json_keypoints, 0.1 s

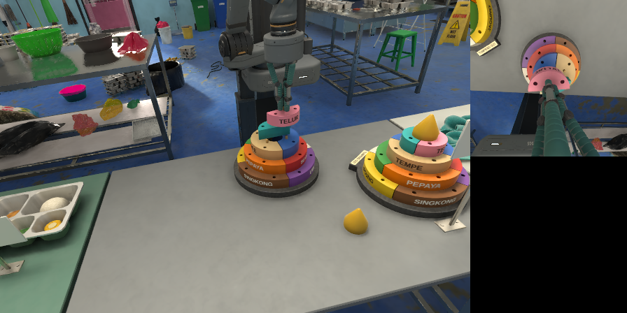R 443 -68 240, 0 2 -100, 75 -66 -1, 7. Base. Camera 1135 -306 582, -81 9 -57, 18 98 -10
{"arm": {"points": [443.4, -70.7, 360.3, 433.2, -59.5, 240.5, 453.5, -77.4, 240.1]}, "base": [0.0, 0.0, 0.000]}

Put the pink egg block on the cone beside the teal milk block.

{"arm": {"points": [450.0, -89.7, 351.0, 442.6, -80.9, 231.1, 456.2, -95.6, 230.8]}, "base": [0.0, -0.3, 0.000]}
